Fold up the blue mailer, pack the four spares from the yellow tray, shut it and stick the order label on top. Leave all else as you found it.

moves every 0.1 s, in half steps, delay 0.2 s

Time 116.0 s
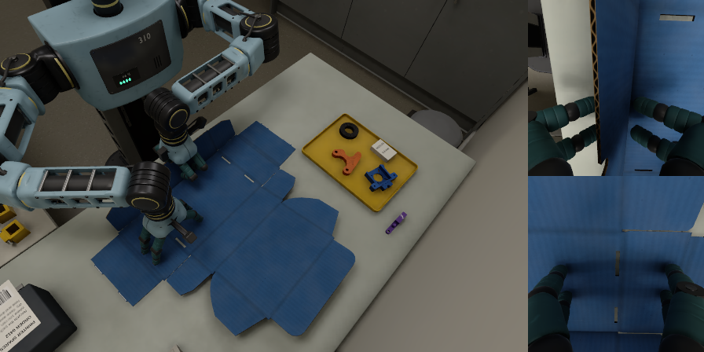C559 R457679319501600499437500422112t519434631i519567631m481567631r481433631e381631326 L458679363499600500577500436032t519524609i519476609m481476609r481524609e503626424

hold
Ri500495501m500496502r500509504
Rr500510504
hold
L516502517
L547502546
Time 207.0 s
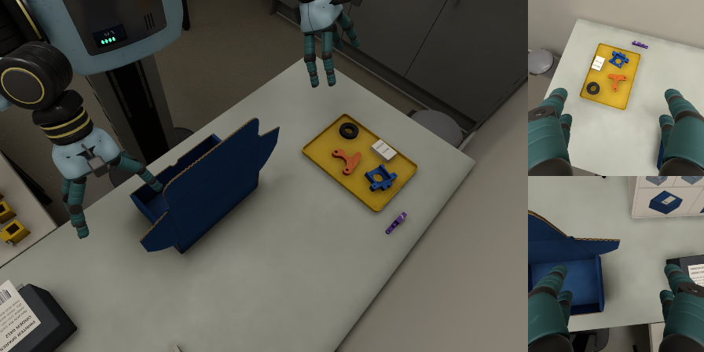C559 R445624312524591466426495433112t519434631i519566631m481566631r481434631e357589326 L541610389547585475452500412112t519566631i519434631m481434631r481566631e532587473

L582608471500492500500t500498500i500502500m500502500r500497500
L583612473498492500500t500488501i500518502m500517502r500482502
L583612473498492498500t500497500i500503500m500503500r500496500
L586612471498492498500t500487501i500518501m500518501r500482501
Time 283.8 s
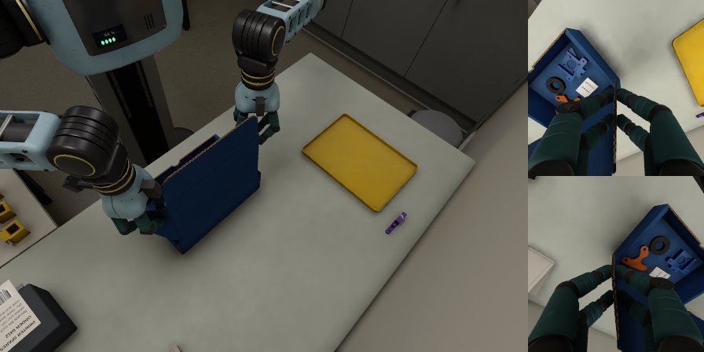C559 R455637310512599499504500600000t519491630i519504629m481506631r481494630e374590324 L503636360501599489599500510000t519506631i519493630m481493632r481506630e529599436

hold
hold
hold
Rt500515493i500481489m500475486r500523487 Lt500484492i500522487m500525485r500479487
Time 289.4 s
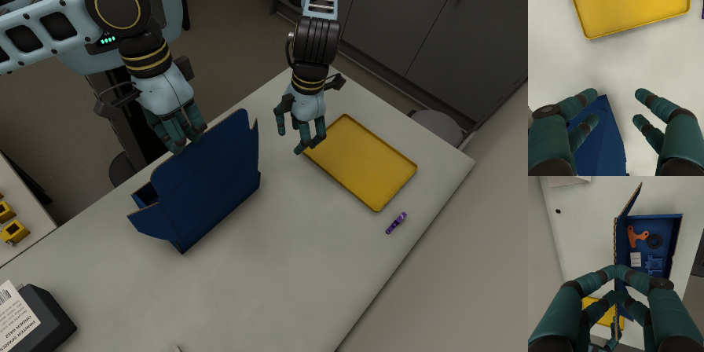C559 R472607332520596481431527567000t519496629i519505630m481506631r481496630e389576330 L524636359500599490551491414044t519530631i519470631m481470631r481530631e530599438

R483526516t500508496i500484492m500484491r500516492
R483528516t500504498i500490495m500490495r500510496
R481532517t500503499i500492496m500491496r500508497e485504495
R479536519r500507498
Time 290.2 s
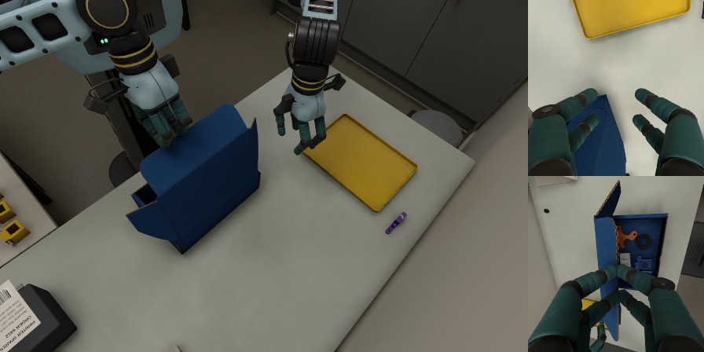C559 R465613338519596482431527567000t519496630i519507631m481508632r481499629e383577328 L524636359500599490551491414044t519530631i519470631m481470631r481530631e529599438

R486552514
R491554509
R495556503i500492497
R500556498t500505498i500490496m500489495r500507497
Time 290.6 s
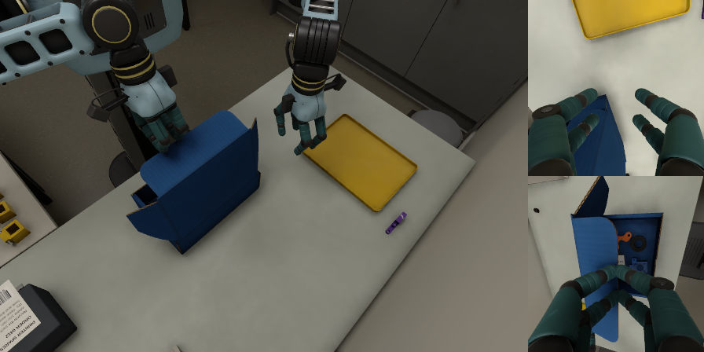C559 R463620341519596482431527567000t519495630i519506630m481507631r481499630e381580327 L524636359500599490551491414044t519530631i519470631m481470631r481530631e530599438

R505544495t500507497i500489495m500487494r500509496
R505498495i500487494m500485493r500510495
R505444495t500508497i500486493m500484492r500512494
R514400486t500509496i500485492m500482491r500513493
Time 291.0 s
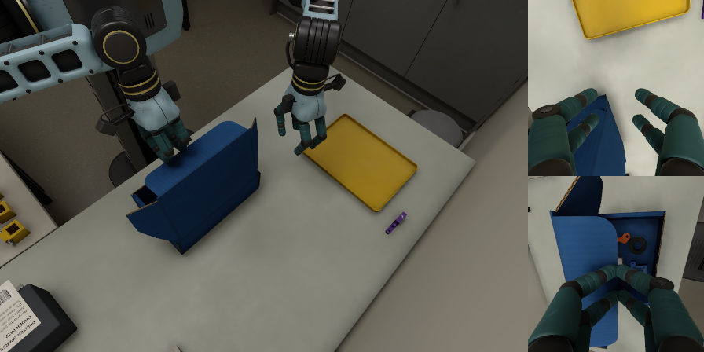C559 R463628341519597482431526567000t519495630i519506631m481509632r481498630e381583326 L525636359500599490551491414044t519530631i519470631m481470631r481530631e530599438

R522386479i500484491m500481490r500514492
R521412481t500510495i500483491m500480490r500516492
R512448490m500481490r500515492
Ri500484492r500514492
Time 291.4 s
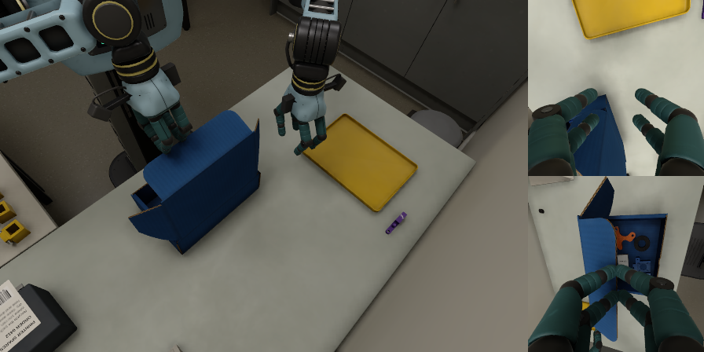C559 R465614338519597482431526567000t519495630i519506631m481508632r481498630e383579327 L524636359500599490551491414044t519530631i519470631m481470631r481530631e530599438

Ri500483491m500480489r500515491
Rt500511494i500482490m500479488r500517490
Rt500508496i500485492m500482491r500513493
R495498495t500504498i500491495m500488494r500507496
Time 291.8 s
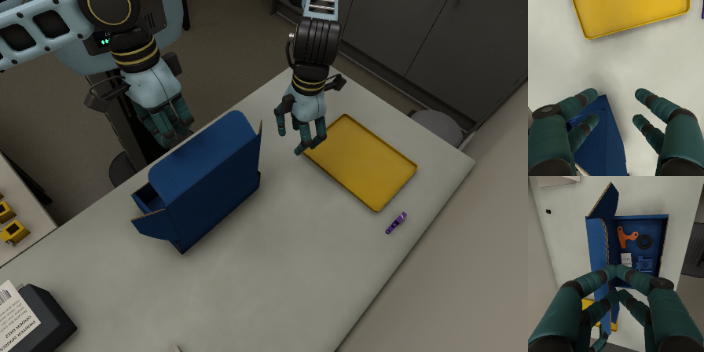C559 R467610337519597482431526567000t519495630i519506631m481508632r481498630e385577329 L524636358500599490551491414044t519530631i519470631m481470631r481530631e530599438

R469492469t500497500i500499498m500497497r500498499
R439486438t500483501i500515500m500512499r500483501e437506490 L498498502500502500500
R415480413t500479501i500525501m500523500r500472501
R407480400t500478500i500524501
R425488389502496502500t500487500m500515500
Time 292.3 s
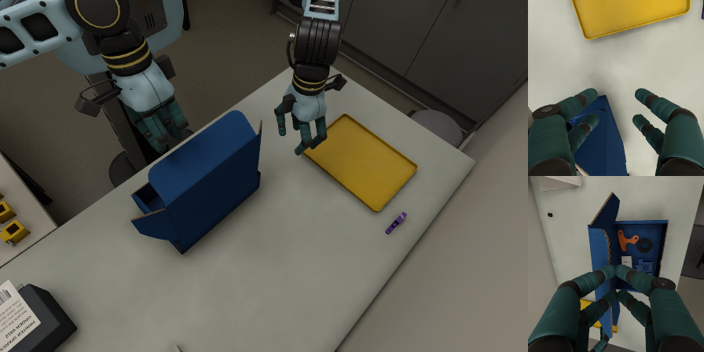C559 R463609333519597482430526567002t519490631i519508630m481510631r481494630e381577328 L525636359500599490551491414044t519530631i519470631m481470631r481530631e530599439

R451498379503490505500i500506500
R480512369507486507500
R503522365509482508500
R519534365509480508500
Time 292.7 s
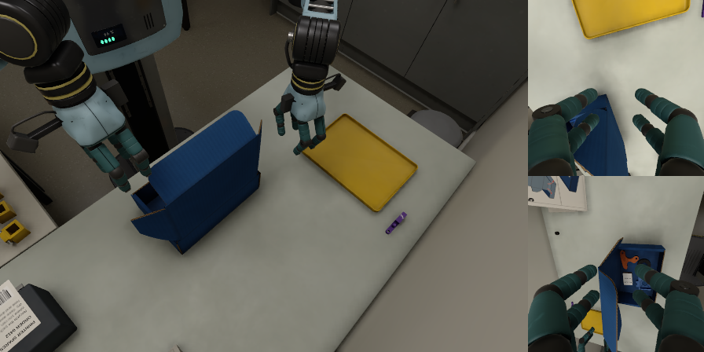C559 R451607315519597484429525566045t519469631i519531631m481530631r481470631e369580326 L524636359500599490550491414044t519530631i519470631m481470631r481530631e530599438

R526546375509478508500t500501500i500499500m500499500r500501500
R528576411507478509500
R528604452507476509500
R526626488507478509500
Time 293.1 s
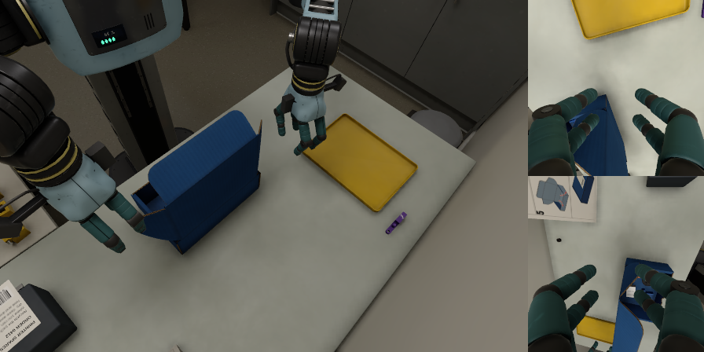C559 R453611294516598492421518559046t519469631i519531631m481531631r481469631e377583326 L524636358500599490550491414044t519530631i519470631m481470631r481530631e530599439

R525628508507478507500
R516596513505486505500
R509554509504492503500
hold
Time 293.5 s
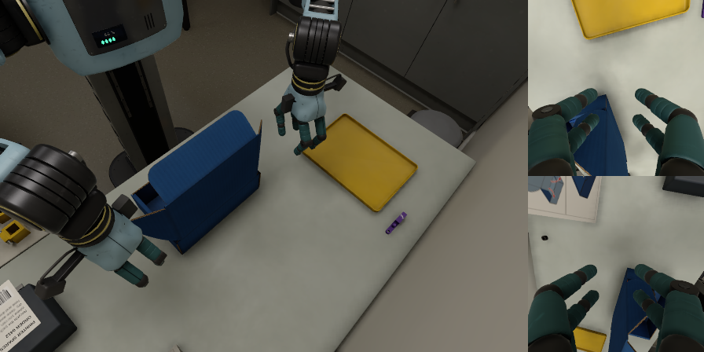C559 R457629288511599498414511549045t519470631i519530631m481531631r481469631e384590325 L524636358500599490550491414044t519530631i519470631m481470631r481530631e530599439

hold
hold
hold
R495500530500500498500 L473500504498500502500
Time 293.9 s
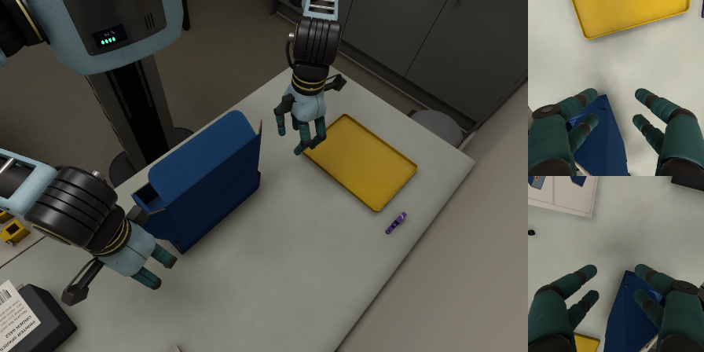C559 R458636289510600500412509547045t519470631i519530631m481531631r481470631e385593324 L524636358500599490550491414044t519530631i519470631m481470631r481530631e530599439

R491502553503500496500 L448502508
R486502565 L436502510495500503500
R484502562505500495500 L437502512495500505500
R489502555509498493500e470502497 L446502508493502507500
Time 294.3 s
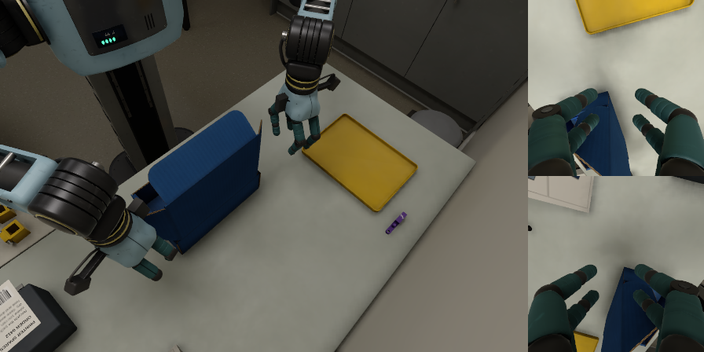C559 R458636294511599501412510547045t519470631i519530631m481531631r481470631e382593324 L520636359500599489550491414044t519530631i519470631m481470631r481530631e530599439

R496502548512498490500 L453502503490502511500
R504502541514498490500 L460502498488502512500
R506502537514498488500 L466502495488500514500
R509500532512500488500 L469502491488500512500
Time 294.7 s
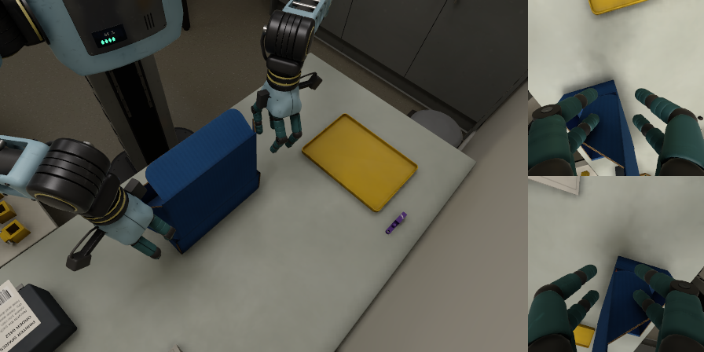C559 R456637302515599505412511546045t519470631i519530631m481530631r481470631e376594323 L511637359496599485550489414044t519530631i519470631m481470631r481530631e530600440

R509502530510500489500 L471502491488500510500m500500499
R503504535502500488500 L466504499488502502500
R491510541494500485500 L460510508485502494500
R479520545487500482500m500499500 L454518521482500485500
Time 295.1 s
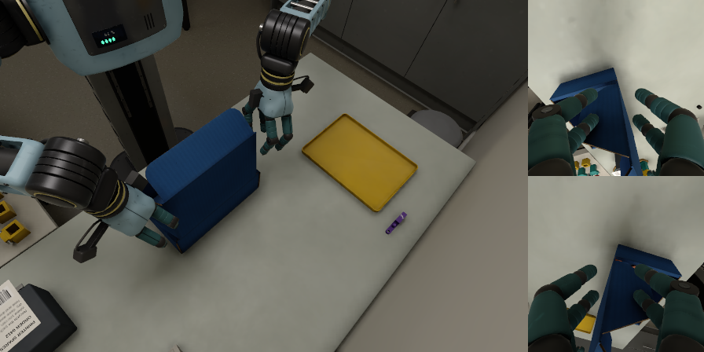C559 R458637307521597511413514547045t519470631i519530631m481531631r481470631e374595323 L506637358490597478551486415044t519530631i519470631m481469631r481530631e531602441

R468526546483500479500 L453526529481500481500
R469530540483500481500 L459530530483500481500
R473532532484500483500m500499500 L468532525484500483500m500500501
R477534527484500483500 L474534522484500485500
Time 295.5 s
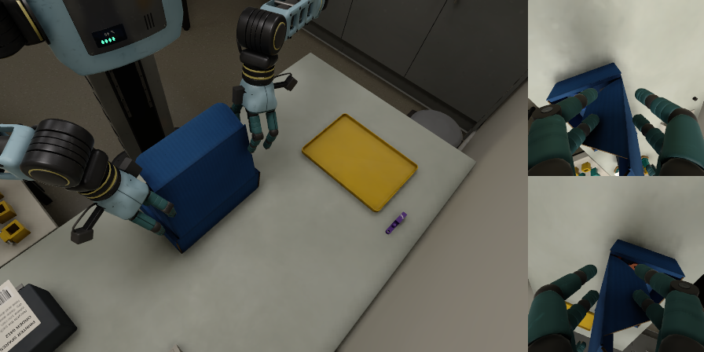C559 R455640314531595504415526545045t519470631i519530631m481530631r481470631e365597323 L500640361497595469549474417044t519530631i519470631m481470630r481530631e532604445

R480534523484500483500 L478534521484500485500
R480536521484500483500m500501500 L481536519484500483500
R483538520484500483500 L483538518484500483500
R485538516484500483500r500502500 L486538514484500483500e504512515
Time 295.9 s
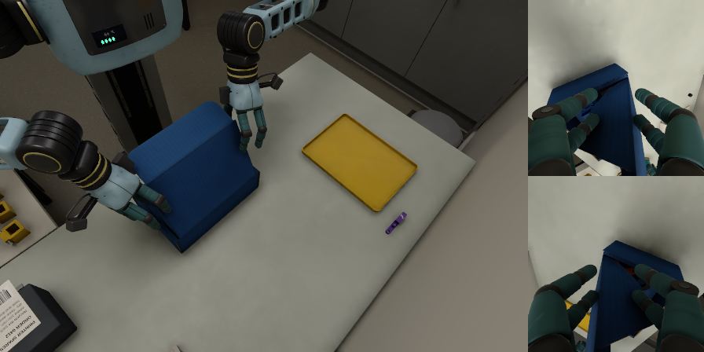C559 R451646317539592495418538542045t519470631i519530631m481529631r481469631e354600325 L496645364506592461546463419044t519530631i519470631m481470631r481531631e533606449

R490538513486498486500m500501500 L488538512484500485500r500499500e500512510
R492536509488500486500 L491536509488500488500
R495534507490500488500r500503500 L493534507489500490500
R494524501 L501524508
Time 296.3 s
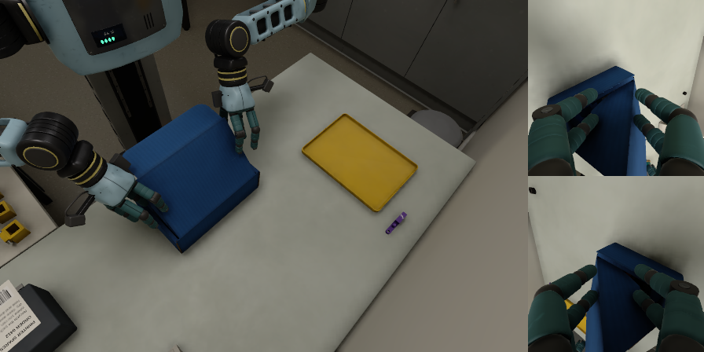C559 R449651319547587488421548539045t519470631i519530631m481530631r481469631e347603328 L494651366514587453542452423044t519530631i519470631m481469631r481531631e533608451

R492514497m500499500 L504514511r500498500
R493506495 L507504509
Rm500498500r500504500 Lm500502500
hold
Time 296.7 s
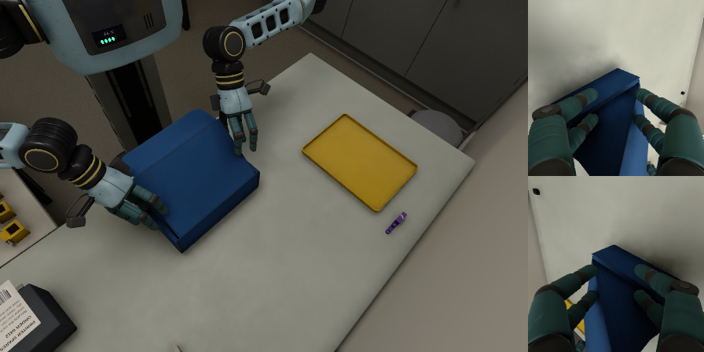C559 R448655319551585485423553537045t519470631i519530631m481531631r481468631e344605329 L494655367517585450540448425044t519530631i519470631m481469631r481531631e533610453

Rm500499500 L500500502m500501500r500497500
Rr500505499
hold
R498492500t500494500i500506500m500506500r500499499 Lr500497500
R491458492t500493500i500507500m500507500r500497499
R484420487500500502500r500496500
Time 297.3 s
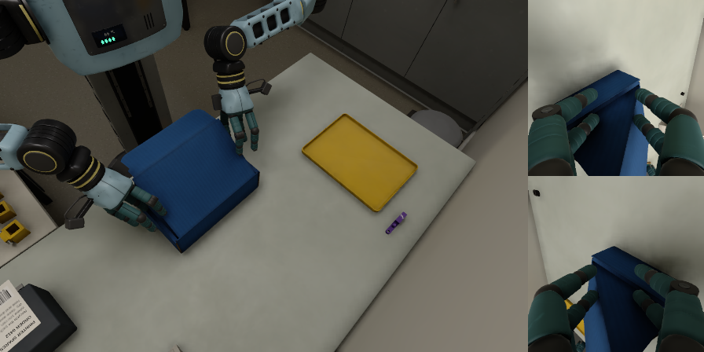C559 R448655319551585485424553537045t519470631i519530631m481530631r481469631e343605329 L494655367517585450540448425044t519530631i519470631m481470631r481531631e534610454

R481398491503504509500r500495500
R482394499508508515500e513462494 Lr500497500
R483398505511512520500
R486404514512514524500
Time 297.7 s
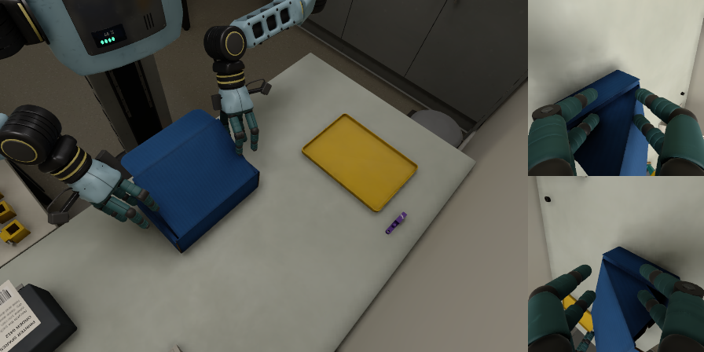C559 R446646317550585485423552537057t519463631i519536631m481536631r481465631e342602330 L494655367517585450540448425044t519530631i519470631m481470631r481531631e534610454

R491428533512516526500
R497454556514516529500
R503474571514516529500
R506484578514516529500
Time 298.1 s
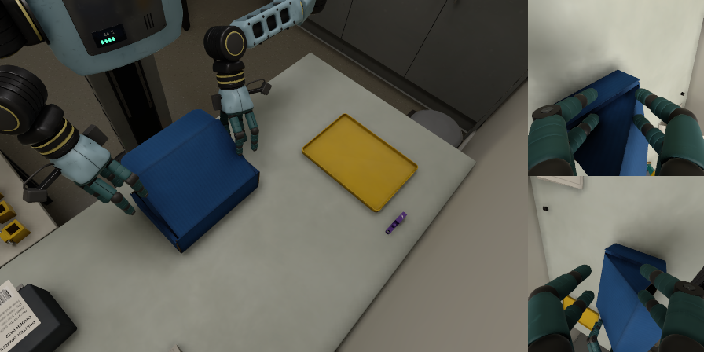C559 R443630320537592488420538547058t519463631i519537631m481537631r481463631e347596328 L494655367517585450540448425044t519530631i519470631m481470631r481530631e534610454

R512492577514516529500 Lr500496499
R521500574514516527500
R529506571512516526500
R533510572512516526500
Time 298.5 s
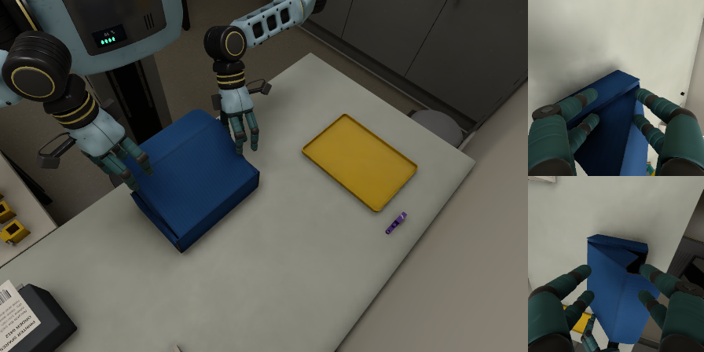C559 R444628332521597492421522557058t519463631i519537631m481537631r481463631e357592325 L494655367517585450540448425044t519530631i519470631m481470631r481530631e534610454

R546520580516518529500e606482499
R555534586517518531500e622484507 L504496503
R551546575512514524500e602496508 L528476502500508498500
R540552555 L555458497500516498500
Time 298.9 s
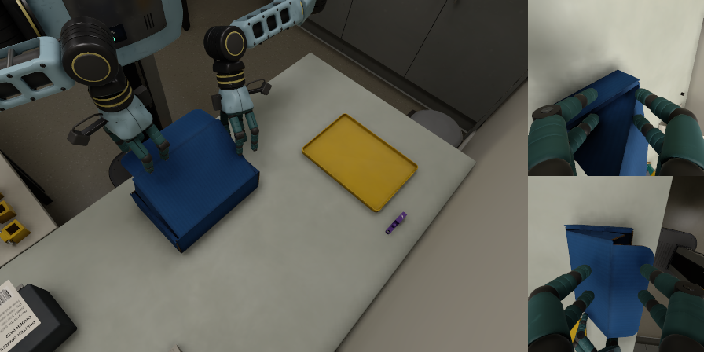C559 R450630344505600499424505565058t519463631i519537631m481537631r481463631e372588324 L494655367517585450540448425044t519530631i519470631m481470631r481530631e534610454

R523540532 L568458482503528496500
L568470466503540496500r500500501
L562486453503546496500r500502501
L559494445503548496500r500503500
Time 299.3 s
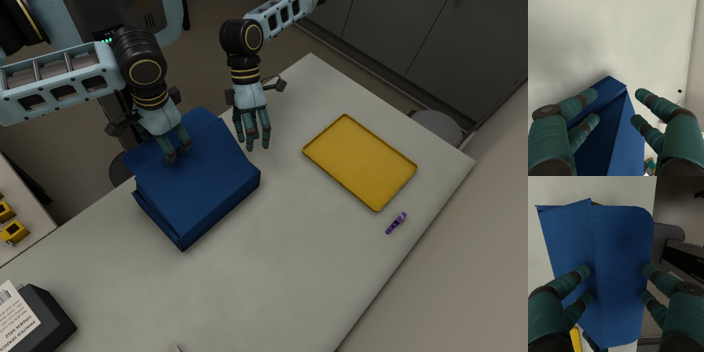C559 R456637352496600502428496569059t519463631i519538631m481538631r481463631e386588325 L502650366513585450532448421044t519530631i519470631m481470631r481527631e534607458

Rr500500501 L552498443503550496500r500502500
L544498442503550496500
Ri500499499 L530500440503550494500
Rt500501500 L514500439503550494500
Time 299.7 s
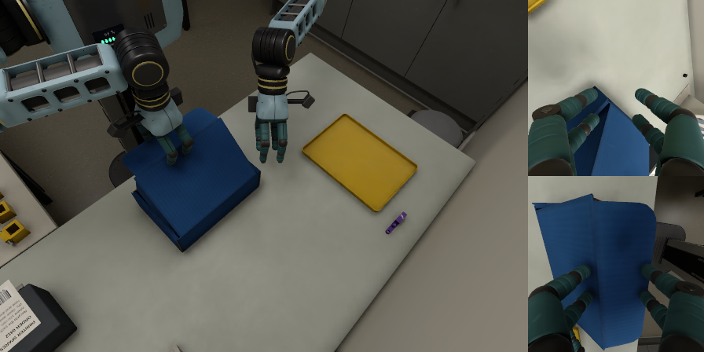C559 R456638352497600502428496569059t519463631i519538631m481537631r481463631e386589325 L512649357500587450508450414044t519530631i519470631m481470631r481530631e534607458

Rr500501500 L492500438503550494500
L474500437503550494500
L461500437503550494500
L456500436503550496500
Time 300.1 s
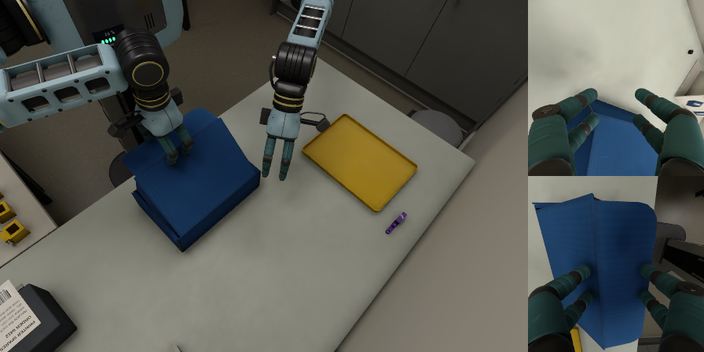C559 R456638352497600502428496569058t519463631i519537631m481537631r481463631e386589325 L513649347489588454483452414044t519530631i519470631m481470631r481530631e533607449

L452500436503550496500
L450502435503550496500
L446510435503550496500
L439524436503546496500
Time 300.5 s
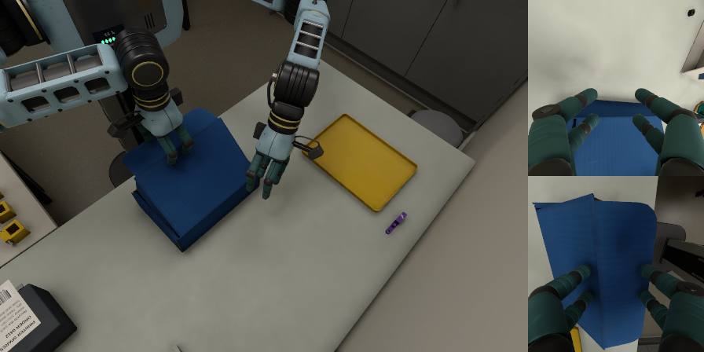C559 R456638352497600502428496569058t519463631i519537631m481537631r481463631e386589325 L507650337478589460459455421044t519530631i519470631m481470631r481530631e529608436

L434554447503536496500
L433580463501522496500
L441584487
L455572503
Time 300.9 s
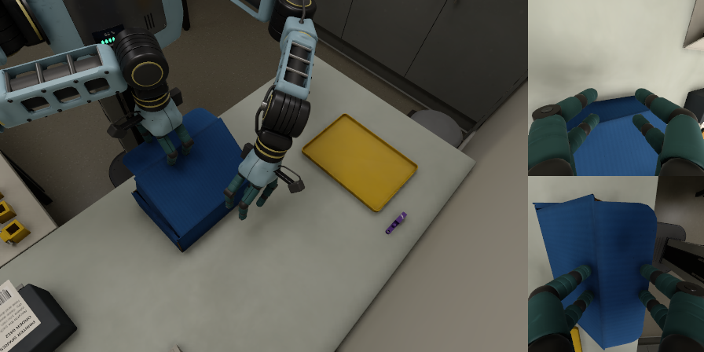C559 R456638352497600503427496569058t519463631i519537631m481537631r481463631e386589325 L497655327471590469440457432044t519530631i519470631m481470631r481530631e520609422

L472546510
hold
Rr500501499
hold
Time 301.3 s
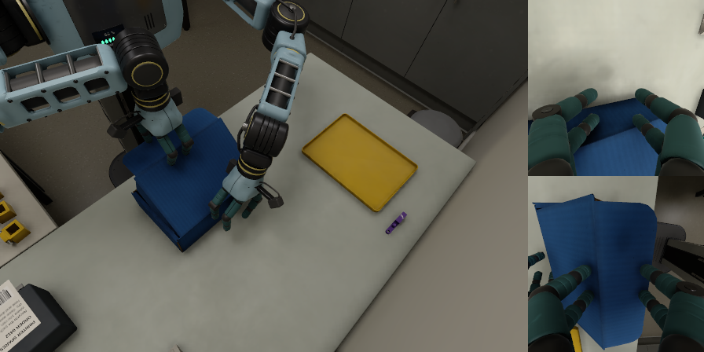C559 R456638352497600503427496569058t519463631i519537631m481537631r481463631e386589325 L490666326471591469438458434044t519530631i519470631m481470631r481530631e517614419

L497500504
hold
hold
R500502502495500493500
R500504500488500486500r500500501
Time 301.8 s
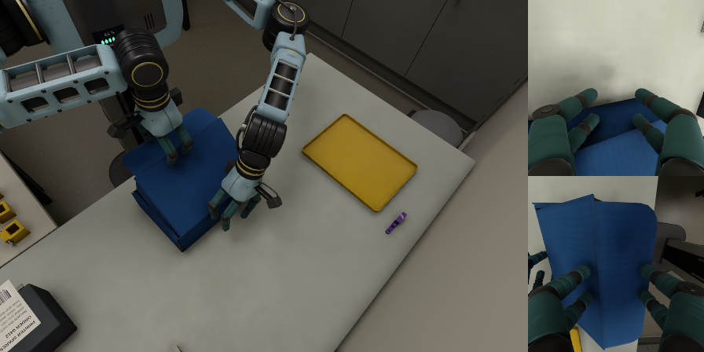C559 R456638352497600503427496569058t519463631i519537631m481537631r481463630e386589325 L490667326471591469438458434044t519530631i519470631m481470631r481530631e517615419

R500506500483502481500
R502506498479502478500t500499500i500500501
R505512497476502474500m500499500
R505518495472500471500 Lm500500499
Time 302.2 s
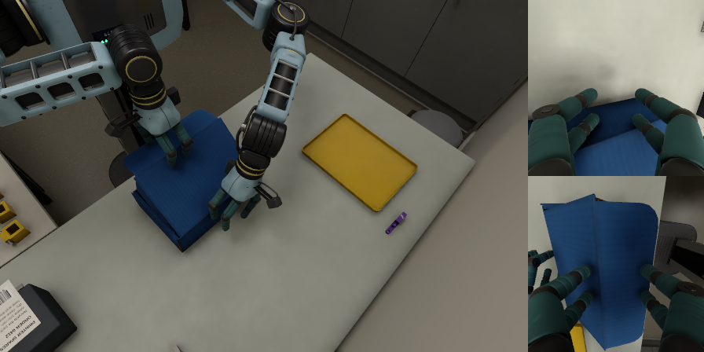C559 R457639352504600496428505569058t519463631i519537631m481538631r481463631e384589325 L490667327471591469438458434044t519530631i519470631m481470631r481530631e517615420

R509522493476500476500
R512522490481500481500
R517526484 Lm500499500
R519528483497500495500
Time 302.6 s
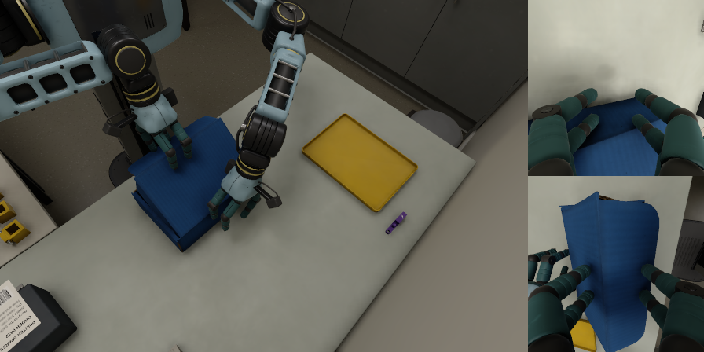C559 R458642350518597483430525567060t519463631i519538631m481538631r481463631e381589324 L490667327471591469438458434044t519530631i519470631m481470631r481530631e517615419

R523528481504500503500m500498500
R524528479509500509500i500498500
R521526481512500512500i500497499
R517522484511500510500
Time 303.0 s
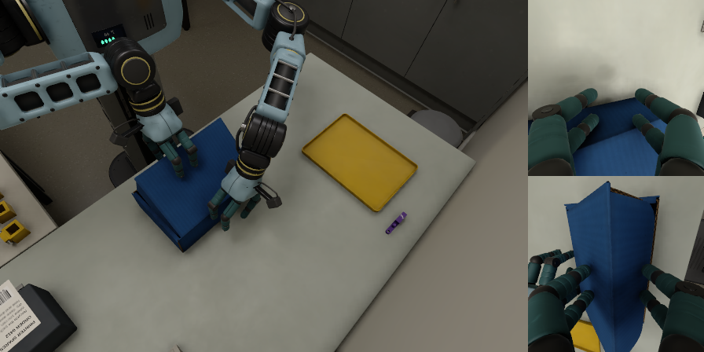C559 R461646347519596481431527567060t519463631i519538631m481538631r481463631e382590324 L490667326471591469438458434044t519530631i519470631m481470631r481530631e517615419

R507520495502500502500
R497520504491500492500m500497501
R491520509484500483500
R488522512481500479500t500501500
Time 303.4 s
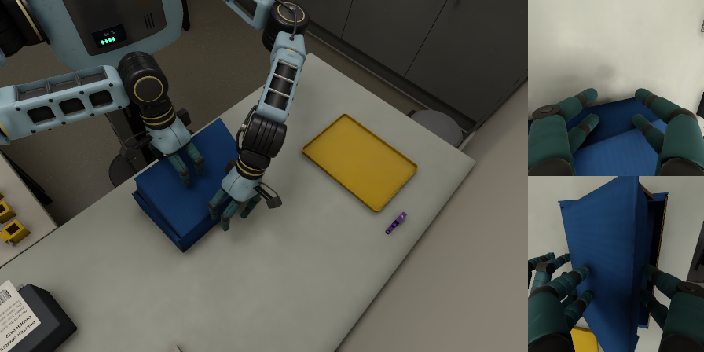C559 R463649345515598486430521568059t519463631i519538630m481538631r481463631e384593324 L490667326471591469438458434044t519530631i519470631m481470631r481530631e517615419

R486524514479500478500i500497501m500497500 Lm500500501
R485524516479500478500
R485522516479500478500 L500498502500500500500
R485522516482500483500r500501499
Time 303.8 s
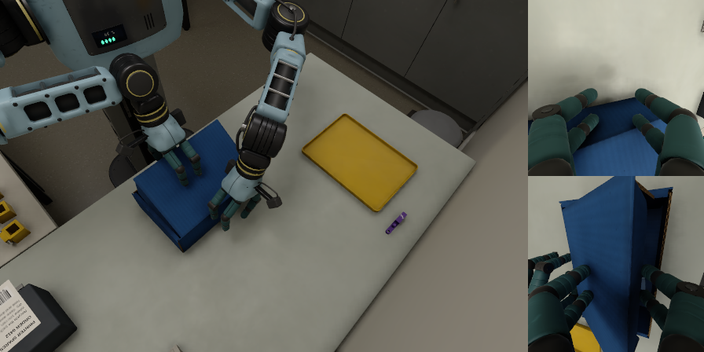C559 R462653347525594476433535565059t519462631i519537631m481537632r481462631e382594324 L490667327471591469438458434044t519530631i519470631m481470631r481530631e517615419

R488516514496500497500m500497500r500502499e500500500
R488510512512500514500t500502500i500499500 Lm500501500
R490506511526500526500t500502500i500497500
R490508511533500534500t500506500i500493499m500493499r500509500
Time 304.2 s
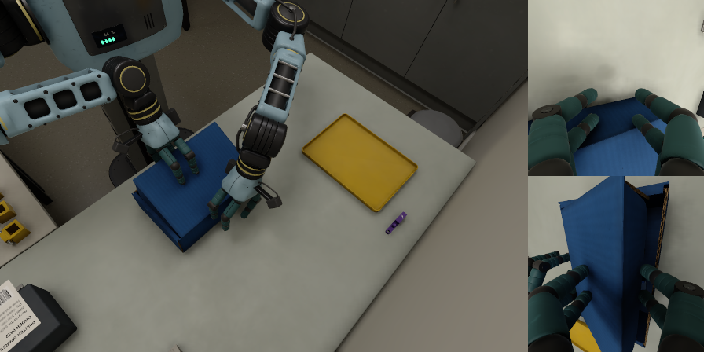C559 R460656349531590469435544562060t519460631i519537631m481537631r481460631e380595323 L490666326471591469438458434044t519530631i519470631m481469632r481530631e517615419

R490510511535500536500t500508500i500490499m500491499r500511500
R492512509537500536500i500491499 Lm500500499
R494514509535500534500t500507499
R495516507532500529500t500507499i500491499m500492499r500511499
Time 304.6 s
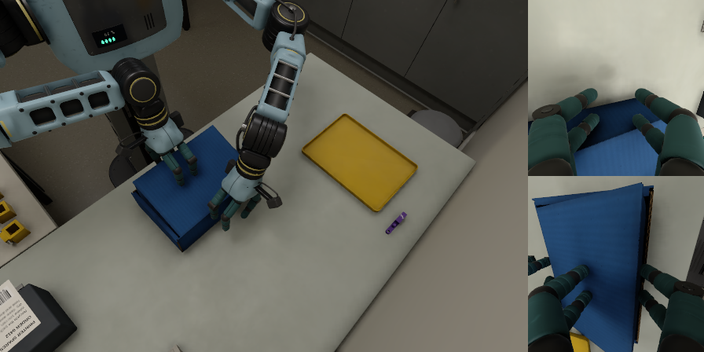C559 R458657350515598484430522568058t519461631i519535631m481535631r481461631e382595324 L490667326471591469438458434044t519530631i519470631m481470632r481530631e517615419

R495520507t500509499i500489498m500489498r500513499
R497522506511500510500t500506500i500492499m500492499r500510499
R497520504t500505500
R498516502t500500501i500501500m500501500r500500501
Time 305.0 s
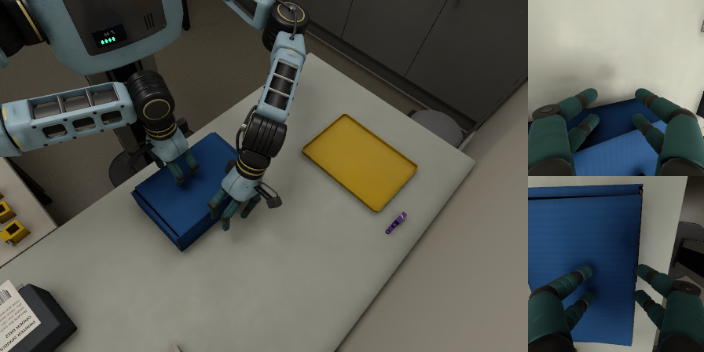C559 R457659351501600499428502570046t519467630i519529631m481529630r481467631e386597324 L490666327471591469438458434044t519530631i519470631m481470631r481530631e517615419

R497512504t500497501i500507501m500506501r500496501
R498506502t500494501i500513501m500511501r500492501
R498490502t500493500i500515501r500492500
R498472502t500493500i500517501r500492500
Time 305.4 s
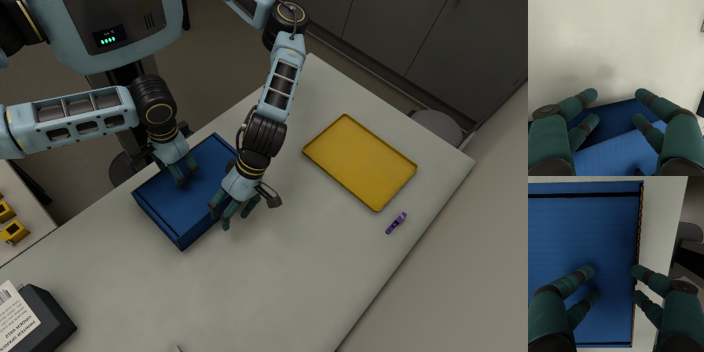C559 R457661351501600499428501570042t519468631i519526630m481529631r481469631e386598324 L490666327471591469438458434044t519530631i519470631m481470631r481530631e517615419

R500470502i500506501r500495500
Rt499500500i500500501m500501500r500499500
R499488504t500502500i500497500
Rr500501500
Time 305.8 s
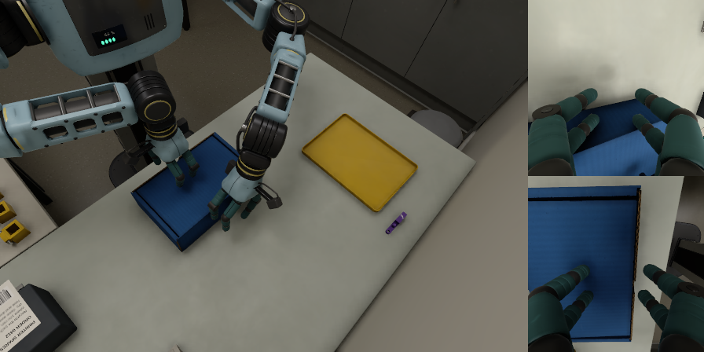C559 R457658351500600500428500570064t519461631i519540631m481537631r481462631e386597324 L490667326471591469438458434044t519530631i519470631m481470631r481530631e517615419

hold
hold
R500484502t500506500i500494500m500494500r500506500 L521462497t500493500i500506500m500506500r500494500
R500472502t500512500i500488500m500488500r500512500 L541428494500498500500t500487500i500512500m500512500r500488500
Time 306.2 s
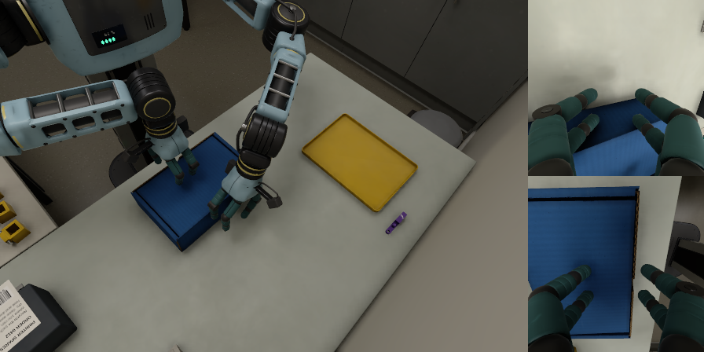C559 R457657351500600500428500570059t519463631i519538631m481537631r481462631e386596324 L490666326471591469438458434044t519530631i519470631m481470631r481530631e517615419

R498474502t500512500i500488500m500488500r500512500 L555406501504488501500i500512500r500488500
R498484502t500511500i500488500m500488500r500512500 L553410512506478501500t500497499i500504499m500504499r500495499
Rt500504499i500494499m500494499r500506499 L543432523510466500500t500489496i500517495m500516495r500483494
Rt500512496i500481494m500481494r500519494 L534454528512460500500t500496499i500504499m500504499r500495499
